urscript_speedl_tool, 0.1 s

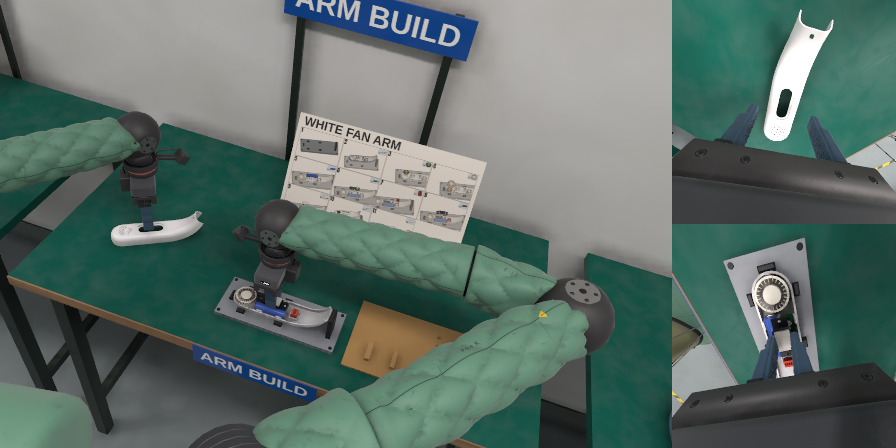R -9 913 716, 0 100 0, 30 0 95, 19. L -301 891 903, 0 100 0, 26 0 -97, 70. Base. Camera 964, 9 69 72, 99 -13 0

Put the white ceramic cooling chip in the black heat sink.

speedl(in_tool([0.002, 0.000, 0.006, -0.03, -0.03, 0.00]), a=5) # right
rq_move(188) # right
speedl(in_tool([0.000, 0.000, 0.000, 0.00, 0.00, 0.00]), a=5) # left
rq_move(94) # left
set_base([0.000, 0.000, 0.00])
